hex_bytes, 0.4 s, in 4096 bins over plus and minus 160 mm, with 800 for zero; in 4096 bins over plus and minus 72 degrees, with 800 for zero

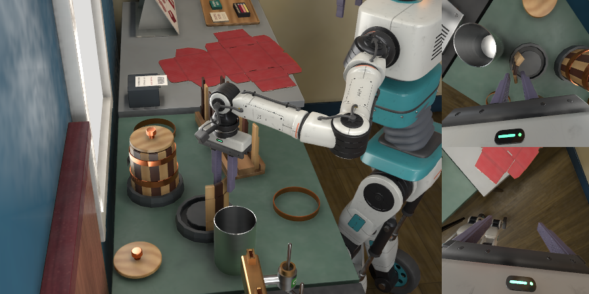R 462 809 2024, 0 100 0, 62 0 78, 128. L 12 969 1213, 0 100 0, -85 0 53, 30. Base. Camera 1130, 0 57 82, 100 0 0

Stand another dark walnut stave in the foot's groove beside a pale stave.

8008008008008008000007C48126A37FF800831C40800800800
